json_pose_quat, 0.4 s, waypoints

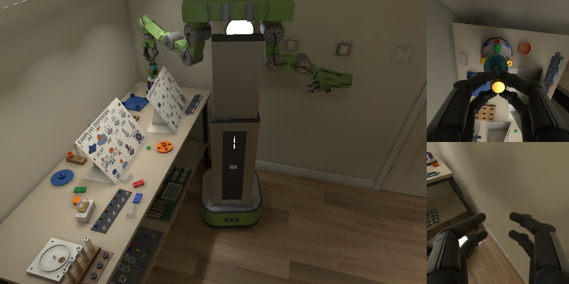R 264 -546 160, 67 51 -54, 60 -80 0, 40, tips 18 -28 147, 18 28 146, -18 28 146, -18 -28 147. L 480 554 278, -1 -1 -100, -20 -98 1, 2, tips 19 9 146, 18 -9 146, -18 -8 146, -18 9 146. Base. Camera -1484 116 1150, 77 0 -64, 0 -100 -1
{"right": {"position": [0.264, -0.546, 0.160], "rotation": [0.153, -0.831, -0.280, -0.456], "gripper": 0.040, "thumb": [0.018, -0.028, 0.147], "index": [0.018, 0.028, 0.146], "middle": [-0.018, 0.028, 0.146], "ring": [-0.018, -0.028, 0.147]}, "left": {"position": [0.480, 0.554, 0.278], "rotation": [0.004, 0.995, -0.101, -0.003], "gripper": 0.002, "thumb": [0.019, 0.009, 0.146], "index": [0.018, -0.009, 0.146], "middle": [-0.018, -0.008, 0.146], "ring": [-0.018, 0.009, 0.146]}, "base": [0.000, 0.000, 0.000]}

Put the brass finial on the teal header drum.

{"right": {"position": [0.264, -0.547, 0.160], "rotation": [0.153, -0.831, -0.279, -0.456], "index": [0.018, 0.029, 0.146], "ring": [-0.018, -0.028, 0.146]}, "left": {"position": [0.481, 0.558, 0.280], "rotation": [-0.001, 0.995, -0.101, -0.001], "gripper": 0.000, "thumb": [0.018, 0.005, 0.144], "index": [0.018, -0.003, 0.143], "middle": [-0.018, -0.002, 0.143], "ring": [-0.018, 0.003, 0.142]}}
